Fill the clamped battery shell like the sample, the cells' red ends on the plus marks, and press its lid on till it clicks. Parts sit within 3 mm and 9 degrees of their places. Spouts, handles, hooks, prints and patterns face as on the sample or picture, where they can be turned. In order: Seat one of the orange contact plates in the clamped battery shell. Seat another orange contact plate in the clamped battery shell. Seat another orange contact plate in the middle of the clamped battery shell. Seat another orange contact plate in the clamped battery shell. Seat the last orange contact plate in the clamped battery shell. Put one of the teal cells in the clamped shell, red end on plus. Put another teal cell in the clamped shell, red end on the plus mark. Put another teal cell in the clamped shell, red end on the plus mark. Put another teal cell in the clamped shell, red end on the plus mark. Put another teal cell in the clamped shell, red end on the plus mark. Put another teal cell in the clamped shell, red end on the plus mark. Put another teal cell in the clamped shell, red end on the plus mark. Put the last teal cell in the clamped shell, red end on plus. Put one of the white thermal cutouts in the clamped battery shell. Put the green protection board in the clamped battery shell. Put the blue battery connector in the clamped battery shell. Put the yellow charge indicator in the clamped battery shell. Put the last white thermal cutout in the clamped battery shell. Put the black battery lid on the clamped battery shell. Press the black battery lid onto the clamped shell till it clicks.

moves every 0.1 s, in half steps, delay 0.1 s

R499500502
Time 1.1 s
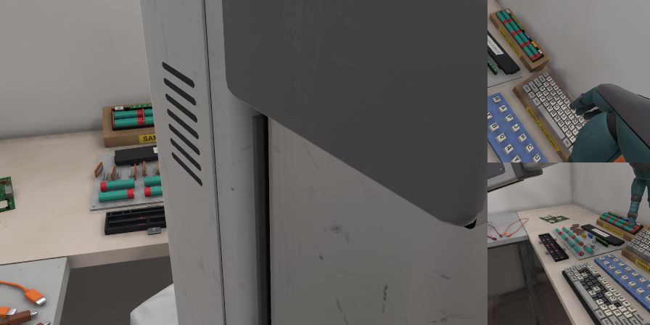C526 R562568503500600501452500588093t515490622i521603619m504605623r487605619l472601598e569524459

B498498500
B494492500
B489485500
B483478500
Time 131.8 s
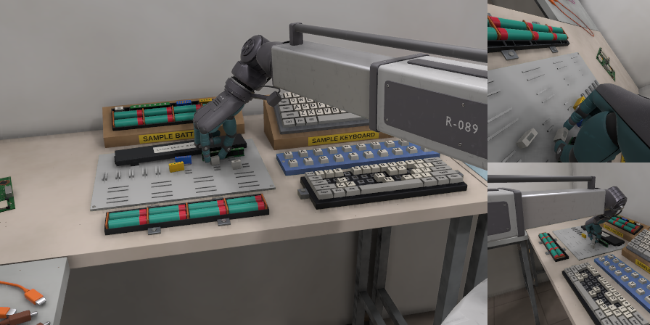C526 R479617501493599514411500455002t515533622i516564622m506536587r491532578l482533570e518566489

Rt500503499i499502500l501500500
Rt501508497i500497499m500499497r500499497l501499498
Rt501511496i501491498m500498496r500499496l501499496
Rt501509497i502490498m500498496r500499496l502499496
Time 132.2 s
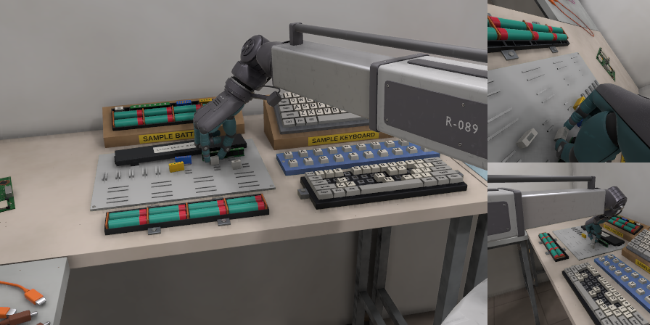C526 R479617501493599514411500455000t515535621i515564622m506535584r492531575l482532567e518566489

R500498500i502490498m500498496r500499496l502499496
R500484500m500498496r500499496l502500496
R500470500i501490498m500499496r500499496l501499496
R496466495m501499496r500499496l501499496
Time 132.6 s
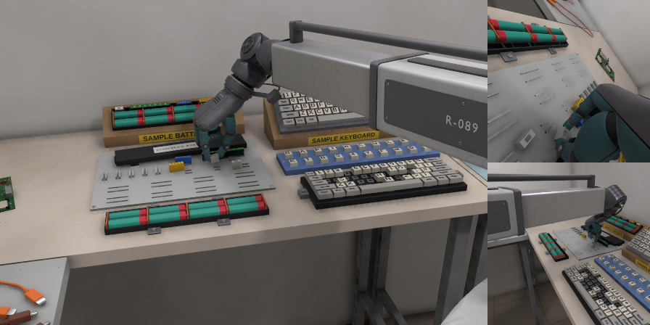C526 R479613501493599514411500455000t515535621i516564622m506533579r492530572l484531562e518563488

R487470487498502499500t501509497m501499496r500499496l500499496
R472480467498506499500i501490498m500499496r500499496
R457488450500510500500m500499496r500499496
R443494434500512500500m500499496r500500496l500501498
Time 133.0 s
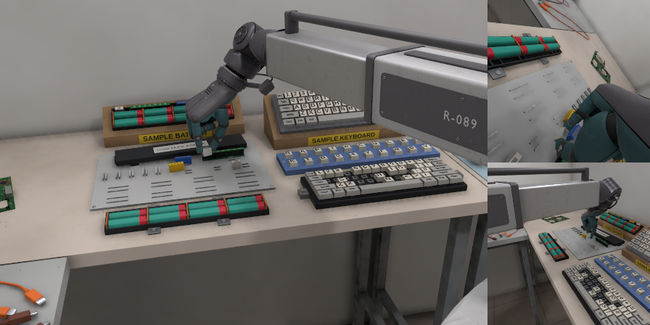C526 R474610494494599513409500459000t515535621i516564622m507532575r492529568l483530559e514559481

R436498426500512500500
R432500421499512502500m500500497r500500496
R433500420501512503500
R433500420500512500500
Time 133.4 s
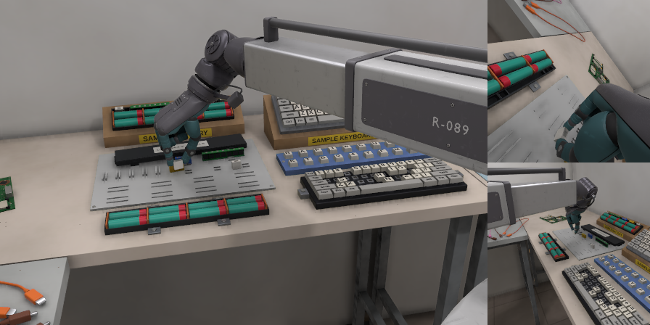C526 R459609477495599514405500468000t515535621i516564622m507532572r492529565l483531557e503559464

R432500421500512500500m500501498
R434502422499514502500
R435506424499514502500
R443512434499510502500
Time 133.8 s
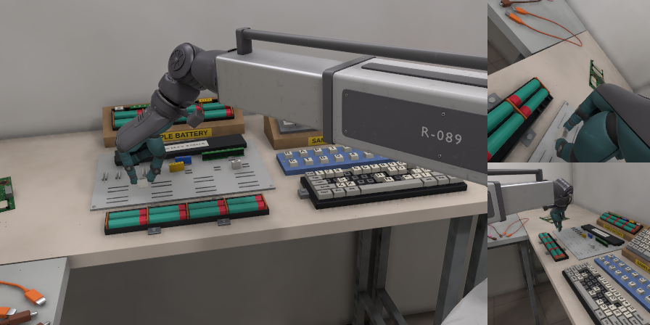C526 R443611458497599514402500478000t515535621i516564622m507533570r492529564l483531557e491559446

R454516446499508502500
R472514467499506502500
R487510484
R494504494
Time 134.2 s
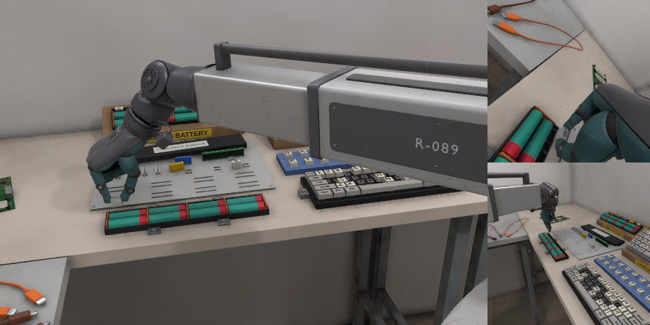C526 R438613452497599514402500481000t515535621i516564622m507533570r492529564l483531557e486562438

R498500499500500500500
hold
hold
hold
R505504503501500503500
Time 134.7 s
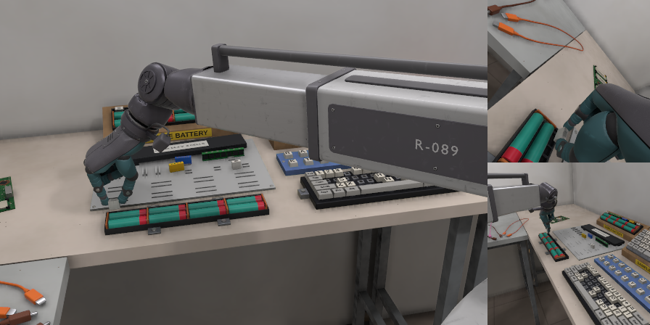C526 R438613451497599514402500481000t515535621i516564622m507533570r492529564l483531557e485562438

R505508503501500506500
R505512503501500506500
R503514502
R502516501499498502500
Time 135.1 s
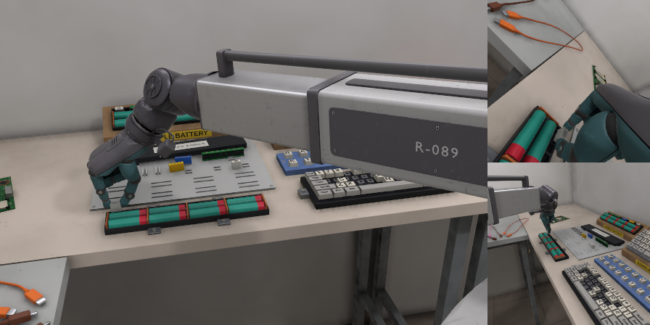C526 R438616451494599514402497481000t515535621i516564622m507533570r492529564l483531557e487565438

R500514500
hold
hold
hold
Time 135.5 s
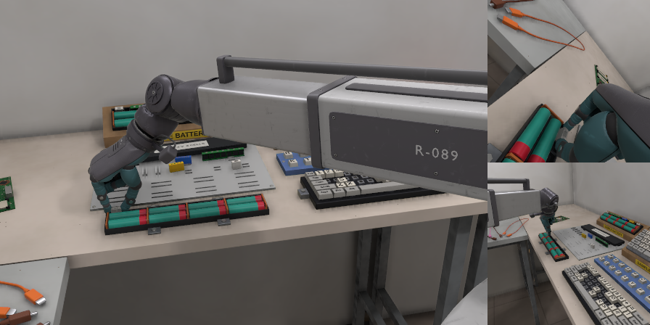C526 R438617451494599514402496481000t515535621i516564622m507533570r492529564l483531557e487567438

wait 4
Rt500505499i501495499r500500499
Rt500499500i500499500r500500501
Ri500501500r499500500
Rr500500499
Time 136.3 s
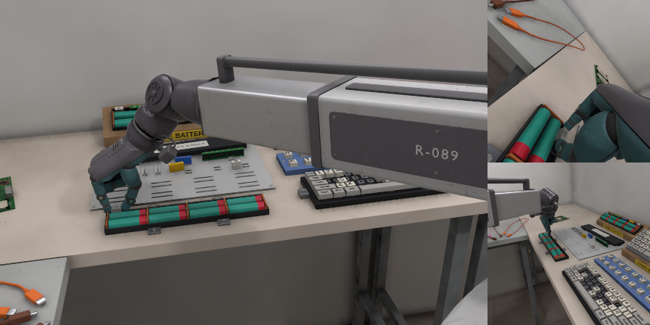C526 R438617451494599514402496481001t515533622i515565623m507533570r492529565l483531557e487566438

Rt500500499i500501500r500500499
Rt500499500i499501500
Rt500495500i499505500m500500501r500500501
Rt500492500i500507500m500502505r500500503l500500502
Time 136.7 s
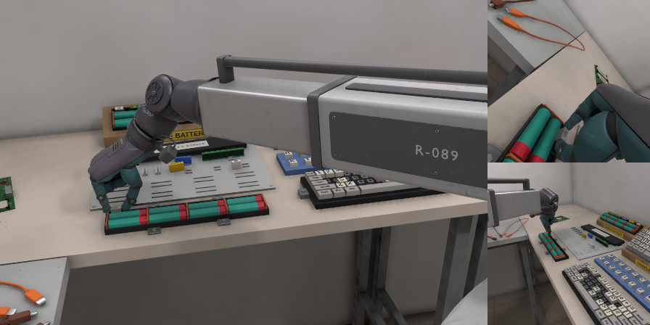C526 R438617451494599514402496481004t515531622i515568623m507533570r492529565l483531557e487566438

Rt500493500i500505500m500501510r499502509l500500509
Ri500502500m499502512l500500506
Rt500495501m499501507l499501509
Rr500501503
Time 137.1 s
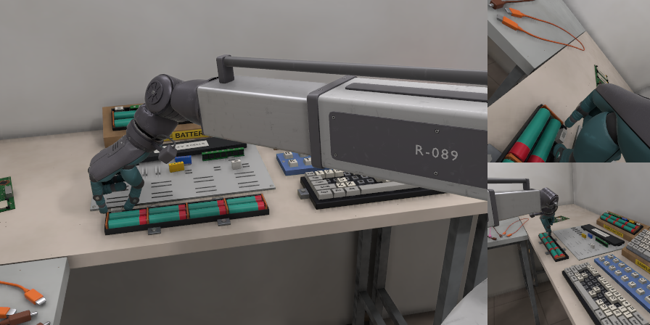C526 R438617451494599514402496481010t515528621i515571623m506535582r491531574l482531565e487566438

Rt500494502m500501503r500501503l500501503
Rr500501503l500501502
Rt500493502m500501503l500501502
Rm500501503
R503498502t500492501l500500503
R503494502l500500501
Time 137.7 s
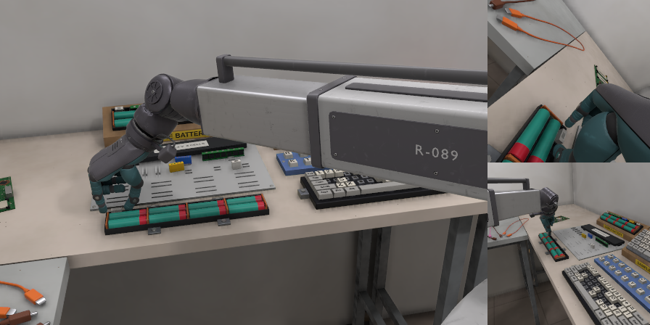C526 R438617451494599514402497481016t515522623i515571623m506536586r491532578l482532570e487566438

R501486503t500497500l500500501
R499478502t500503500
R502476504t500500499i500503500
R508478510t500496500i500507500
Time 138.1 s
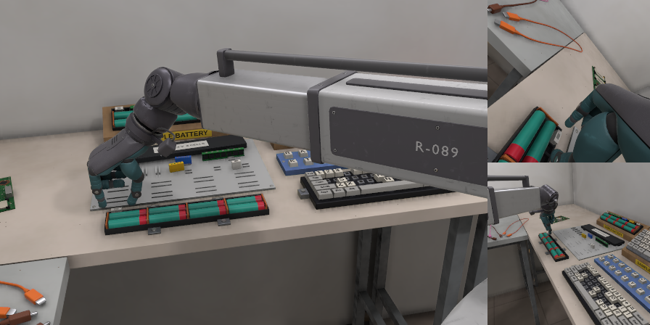C526 R438613452494599514402496481018t515522622i515572623m506536587r491532578l481532570e487563438

R519482522t500491500i500510500
R531488540498500499500t500489500i500511500
R544494556497500498500t500489499i500511499
R551498565494498498500t500489500i500511499
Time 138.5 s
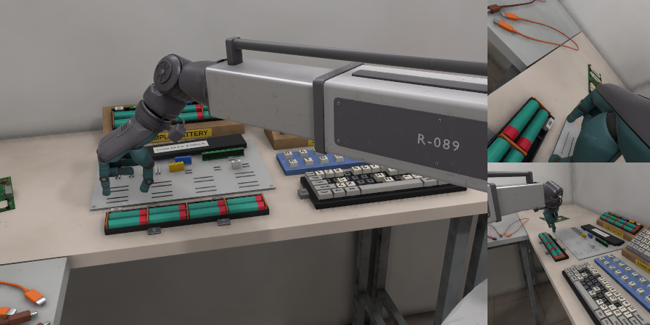C526 R446610461494599513402497480036t515509622i515586623m506536587r491532578l481532570e492560445

R555500570494498498500t500488500i500511498
R556500571495500497500t500488500i500511498
R556500571497500498500t500488500i500511498
R556500571497498498500t500490500i500509498
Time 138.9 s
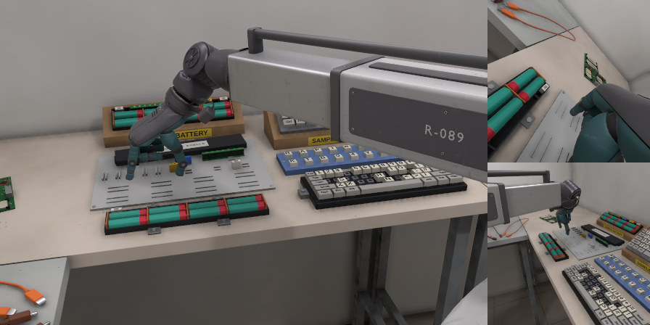C526 R457611476496599509402497479058t515495622i515599620m506536587r491532578l481532570e501560460

R555500570495498497500
R555500570495498497500
R555500570495498497500
R556500571
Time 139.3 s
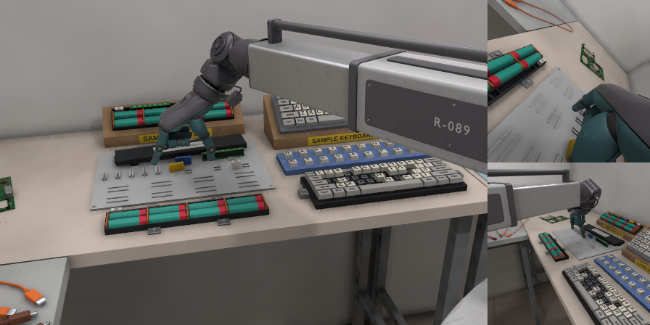C526 R467611488497600506402499478064t515490622i515603619m506536587r491532578l481532570e509560475

R556500568497500498500
R556502568495500497500
R551504565495498497500
R543506558
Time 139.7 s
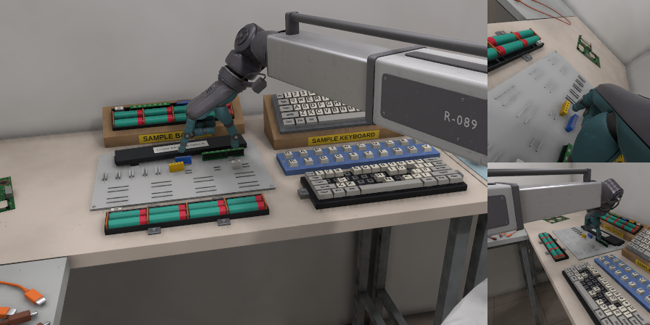C526 R479611503499600502403499477064t515490622i515603619m506536587r491532578l481532570e518561490

R533508541498500499500
R521506523498500499500
R509504511
hold
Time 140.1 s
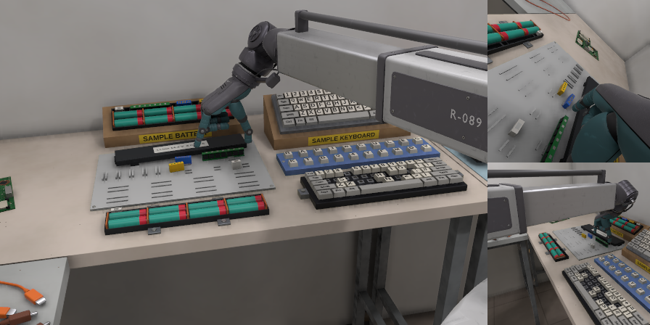C526 R484612509499600501403500477064t515490622i515603619m506536587r491532578l481532570e522562496

hold
hold
R500506500
R500514500
R500520500
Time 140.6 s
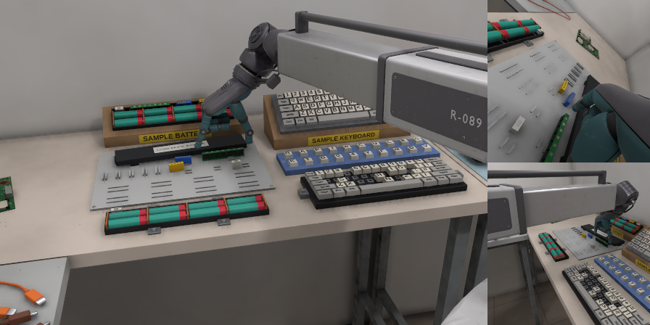C526 R484614509500600501403500477064t515490622i515603619m506536587r491532578l481532570e522563496

R500520500
R500516500
R502510501t500501500i500498501
R502506501t500505500i500496502
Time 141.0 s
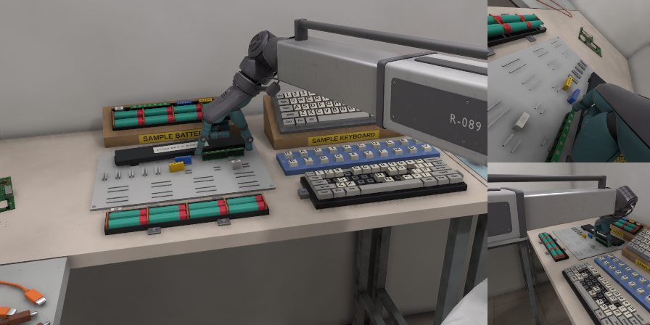C526 R484617509500600501403500477064t515490622i515603619m506536587r491532578l481532570e521566496

hold
Rt500504500i500496502
hold
Rt500508501i500491502m500499497r500499497l501500498
Rt500515502i500486503m500498496r500499496l502499496
Rt500516502i500485503m500498496r500499496
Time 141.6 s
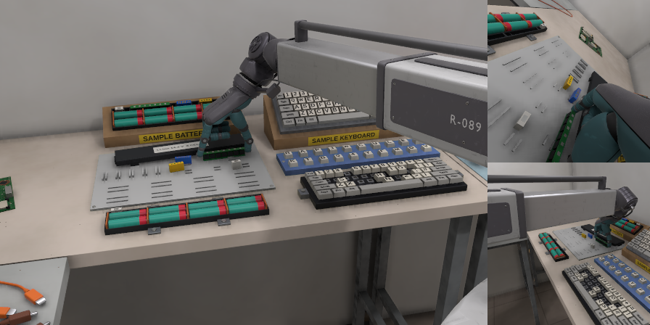C526 R484618509499600501403500477058t515494622i515599620m506535584r491531576l482532568e522566496

R501496503t501517502i501485503m500498496r500499496l502500496
R501484503m500498496r500499496l502500496
R500470500m500499496r500499496
R497466491m500499496r500499496l501499496
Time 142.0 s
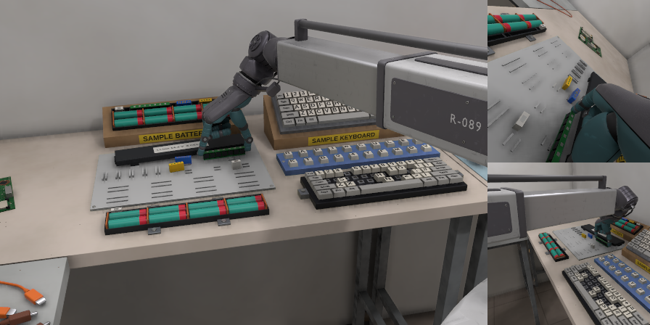C526 R484616509500600501403500477056t515494622i516598620m506533580r492530573l484531563e522564496

R488470478m500499496r500499496l500499496
R475480455498502499500m500499496r500499496
R464488431m501499496r500499496l500500498
R455494412500502500500m501499496r500500496l500501498
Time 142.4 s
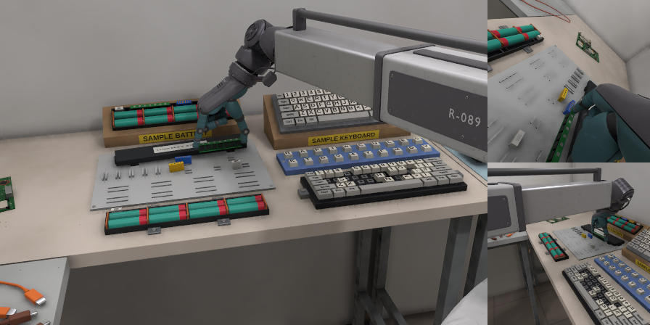C526 R479610499500600501402500478056t515494622i516598620m507532575r492529568l483530559e517559487

R448498401499502502500
R446500397499502502500t501518501m500500497r500500496
R448500398499502502500
R447502400500504500500
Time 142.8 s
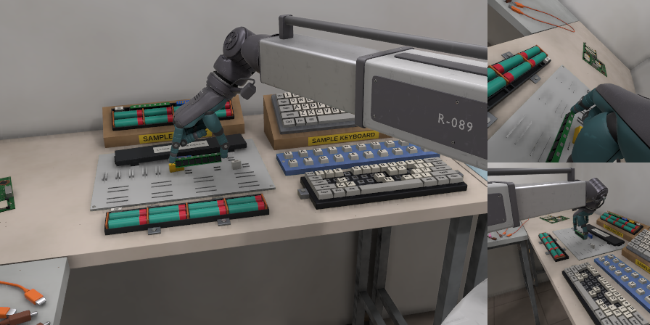C526 R467610478500600501402500479055t515494622i516598620m507532571r492529565l483531557e509559467

R448506401
R453510411499502502500
R462512427
R476512453
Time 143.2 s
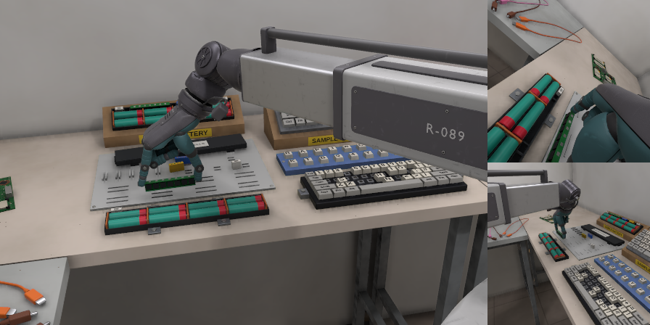C526 R457612458500600501402500481055t515494622i516598620m507532571r492529565l483531556e502561449

R489510476
hold
R500500500
hold
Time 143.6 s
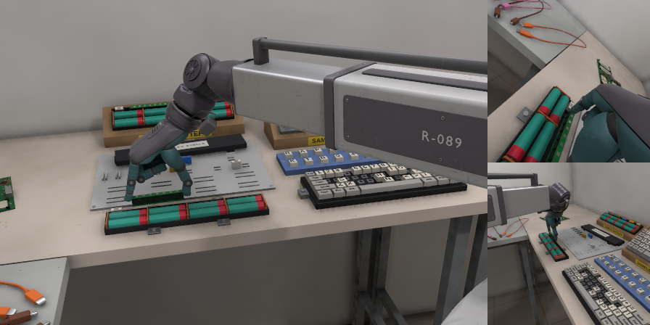C526 R456613455499600501402500481055t515494622i516598620m507532571r492529565l483531556e500562446

hold
R501502503
R499508502501502503500
R499512502
R500516500
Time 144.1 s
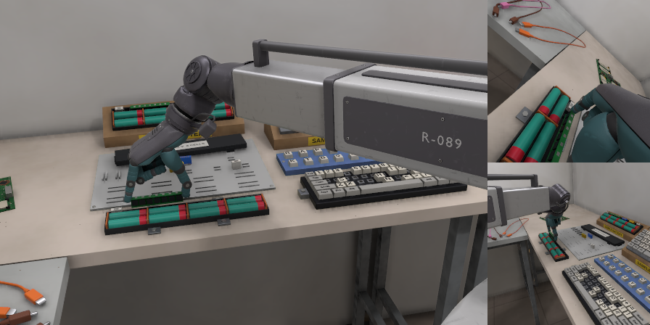C526 R455615455498600501402498482055t515494622i516598620m507532571r492529565l483531556e501564446

R502516501
R501512503
R501506503
hold
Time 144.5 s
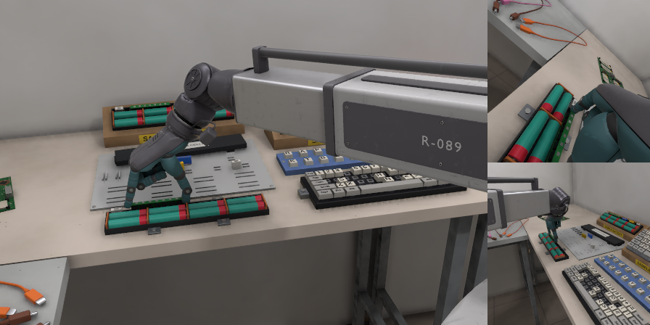C526 R455617455498600501402498482055t515494622i516598620m507532571r492529565l483531556e500566446

R502500501
hold
Rt501513502i500490502m500501499
Rt500504501i500497501m500500499r500500499
Rt500499500i500501500m500500501r500500499
Rm500500501r499500500
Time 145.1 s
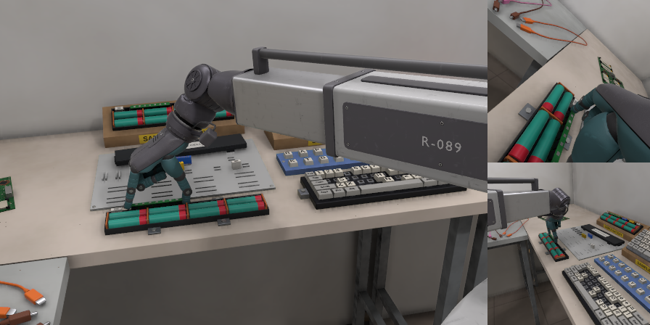C526 R455617455498600501402498482057t515493622i516599620m507532570r492529565l483531556e501566446

Rt500499500r499500500
Ri500501500r500500499
Rt500498500i500502499r500500499
Ri500503499
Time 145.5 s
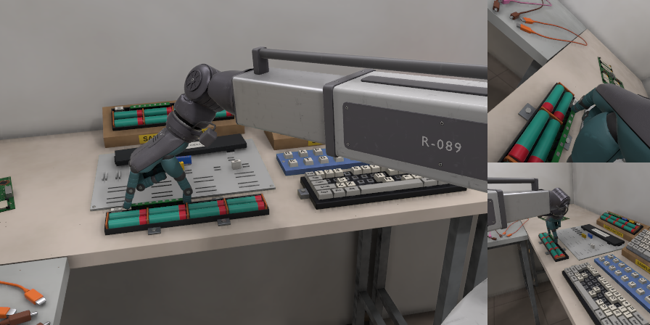C526 R455617455498600501402498482059t515492622i516600620m507532571r492528565l483531557e501566446

Rm500500502r500500501l500500502
Ri500502499m500501508r500501505l500500506
Rm499502509r500501506l500500509
R503500502m499503509l500501510
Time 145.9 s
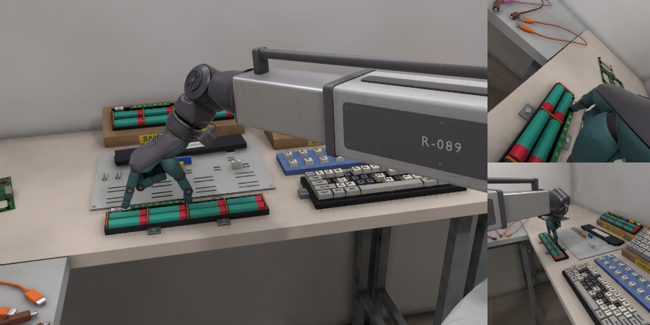C526 R455617455498600501402498482063t515490622i516603619m507533577r492529570l483531561e501566446

R505500503m499503508r500501503l500501505
R506500502m500502506r500501503l499501504
Rm500501504r499501503
R503498502m500501502r499501503
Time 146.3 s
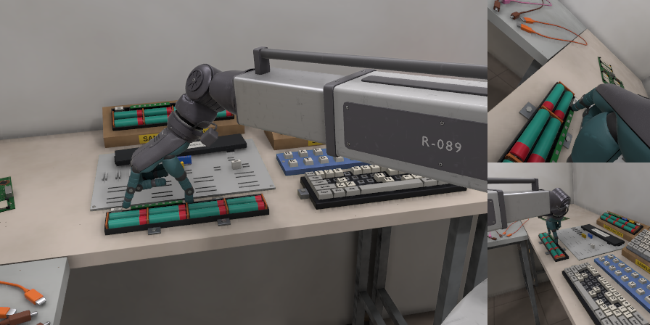C526 R456617455498600501402498482064t515490622i516603619m506536585r492530575l482532567e501566446

Rr499501503l501501502
hold
hold
R502496501l500500501
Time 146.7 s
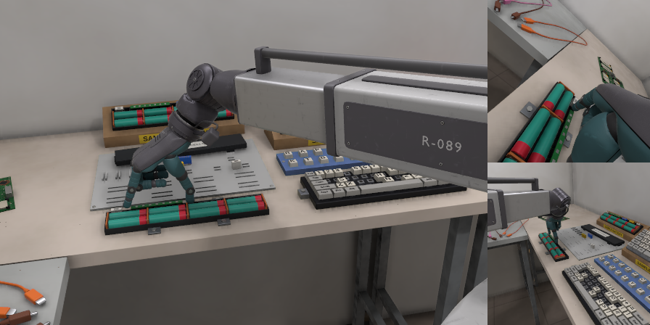C526 R456617455498600501402498482065t515490622i516603619m506536586r491531578l482533569e501566446

R502490501l500500501
R502482501
R502478504t500502500i500498501l500500502
R503478509t500506500i500495501
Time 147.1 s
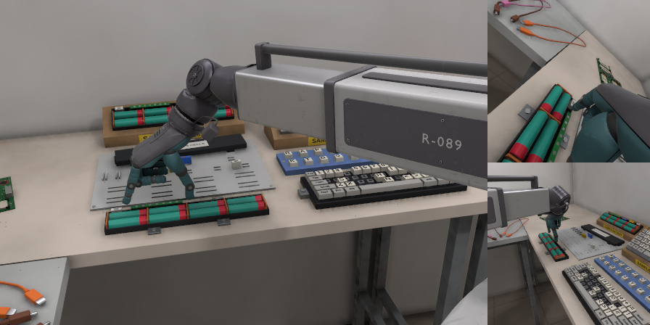C526 R456614455498600501402498482064t515491622i516603619m506536586r491532578l482532570e502563446

R504482519t500509500i500493502
R506488542t500510500i500491502
R508492563500502500500t500511500
R512496580t500511500i500495501
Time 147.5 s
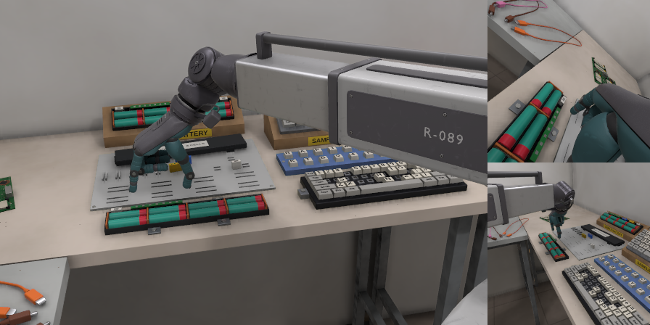C526 R457611463498600501402498483048t515502622i516594621m506536586r491532578l481532570e502561453

R514500588t499511500i499496501
R513500593501502498500t499509500i499494501
R513500593t500506500i500492501
R514502591t500505500i500490501
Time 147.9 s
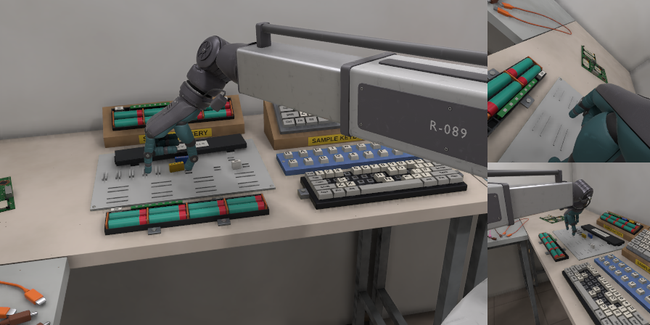C526 R460611485499600501401499484032t515514622i515586622m506536586r491532578l481532570e503560471

R514502588500502500500i500490501
R512504580t500499500l501500500
R511506567501502498500i500491500m500499499r500499498l501500499
R508506546t500495500i500501500m500500501r500500499l501500500
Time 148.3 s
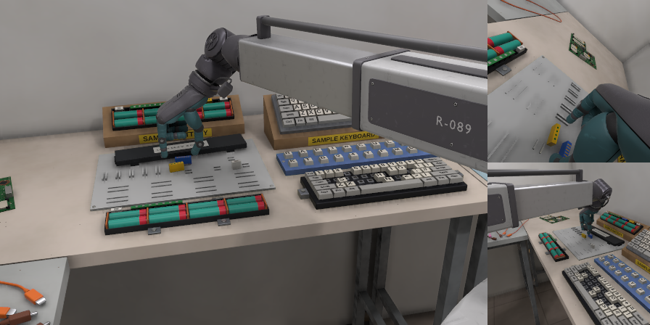C526 R462612501500600501401500485027t515514622i515575623m506536586r491531578l482532570e503561486

R503504524t500499500i500501500
Rt500504500
R502500501
hold
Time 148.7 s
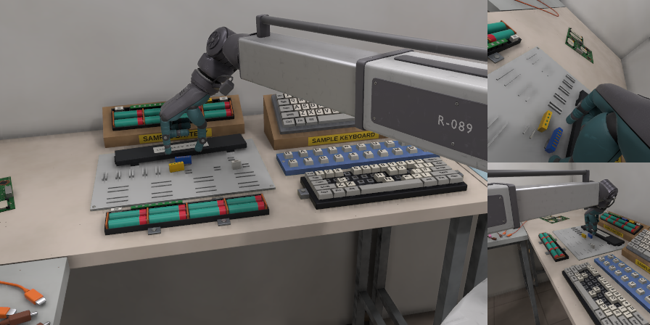C526 R462613502500600501401500485026t515516622i515578623m506536587r491532578l482532570e503562489

hold
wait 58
R502506501
R502512501
R502516501
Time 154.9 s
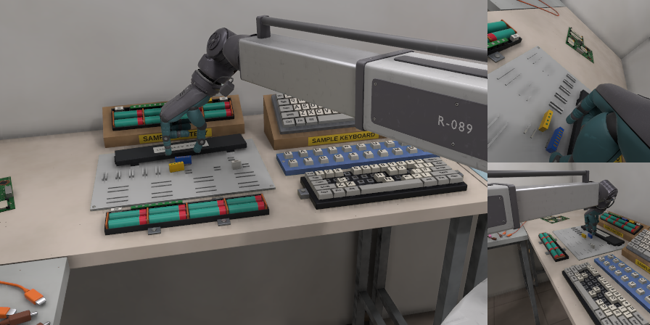C526 R462614502500600502401500485025t515517622i515578623m506536587r491532578l482532570e503563489

R502518501
R502516501
R501510503
hold
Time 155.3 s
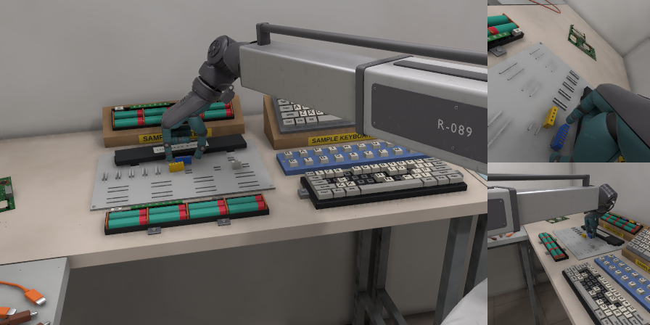C526 R462617502500600502401500485025t515517622i515578623m506536587r491532578l482532570e503566489

hold
Ri500502500
Rt500504500i500499500
Rt500507500i500495500
Rt500510500i500492500
Rt500504500
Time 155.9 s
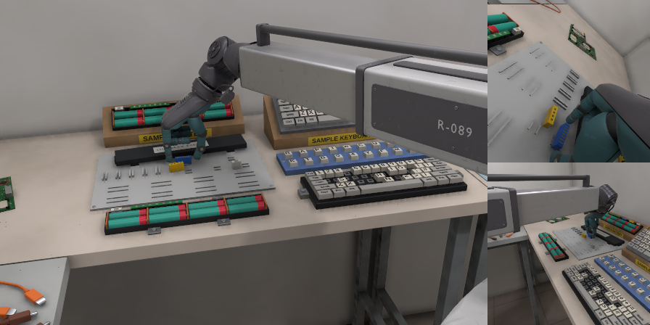C526 R462617502500600502401500485019t515522622i515575623m506536587r491532578l482532570e503566489

Rt500503500i500493500
Rt500501499i500494499m500500499
Rt501507498i501491499m500499498r500499498l501500499
Rt501512496i501488498m500498496r501499496l501499496
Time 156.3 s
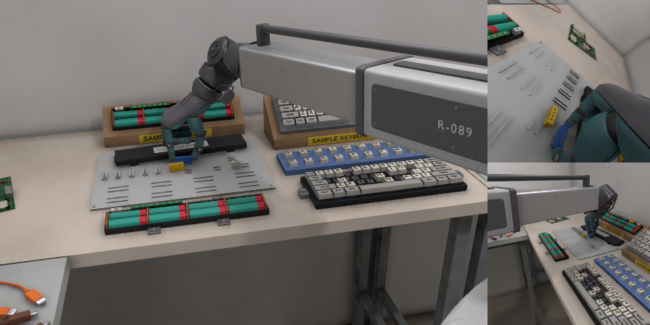C526 R462617502500600502401500485015t515523622i515570623m506536587r491532578l482532570e503566489

Rt501514496i501487498m500498496l502499496
R502498501m500498496r500499496l502499496
R502484501i502487498m500498496r500499496l502500496
R501470498t501512497m500498496r500499496l501499496
